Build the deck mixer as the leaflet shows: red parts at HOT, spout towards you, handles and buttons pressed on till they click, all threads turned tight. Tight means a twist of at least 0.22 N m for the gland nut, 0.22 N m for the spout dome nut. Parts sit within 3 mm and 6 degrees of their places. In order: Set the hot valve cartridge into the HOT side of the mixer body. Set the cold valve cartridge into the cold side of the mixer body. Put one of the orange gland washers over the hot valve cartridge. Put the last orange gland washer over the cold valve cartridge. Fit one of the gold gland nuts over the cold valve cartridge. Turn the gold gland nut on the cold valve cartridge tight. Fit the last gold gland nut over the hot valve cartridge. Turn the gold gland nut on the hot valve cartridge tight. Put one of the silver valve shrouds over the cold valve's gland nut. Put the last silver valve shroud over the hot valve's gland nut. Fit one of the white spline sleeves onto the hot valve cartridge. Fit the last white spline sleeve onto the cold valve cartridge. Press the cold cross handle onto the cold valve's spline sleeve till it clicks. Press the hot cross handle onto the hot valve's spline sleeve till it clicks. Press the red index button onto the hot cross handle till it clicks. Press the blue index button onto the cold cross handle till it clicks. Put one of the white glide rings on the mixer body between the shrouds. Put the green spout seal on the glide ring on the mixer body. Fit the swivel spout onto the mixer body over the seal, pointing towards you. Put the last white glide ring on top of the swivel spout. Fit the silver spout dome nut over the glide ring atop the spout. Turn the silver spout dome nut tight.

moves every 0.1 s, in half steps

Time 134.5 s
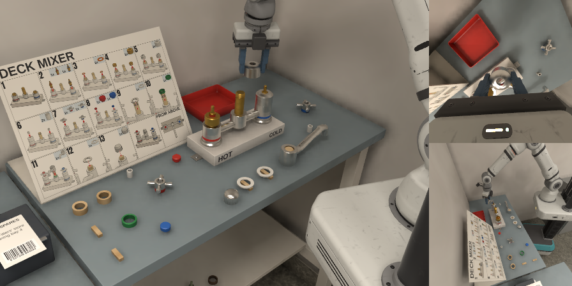C535 R531646537499599511599500515045e575536468

R437488404500486500500
R437492404498486501500
R437496404498486501500
R439500405500486500500
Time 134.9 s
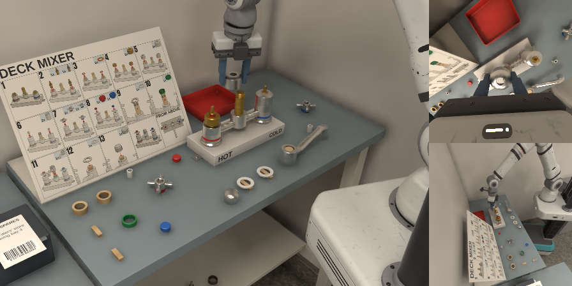C535 R518645516497599510597500525045e571531457

R440502407500488500500
R450506420500490500500
R460512439498490500500
R478514466
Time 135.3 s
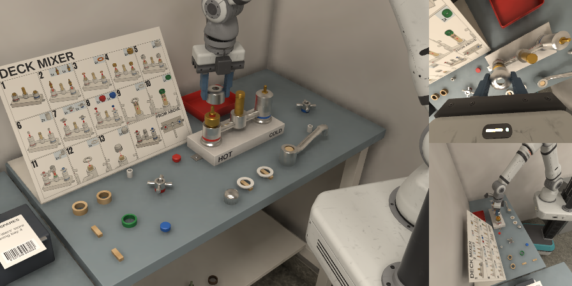C535 R508646502497599510595499532045e566530450

R493512488
R500506500500500502500
hold
hold
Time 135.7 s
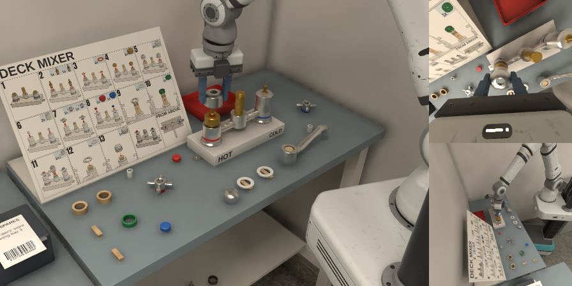C535 R507648501496599510595500533045e565531450

R500514502
R499530504
R499540504
R500538502
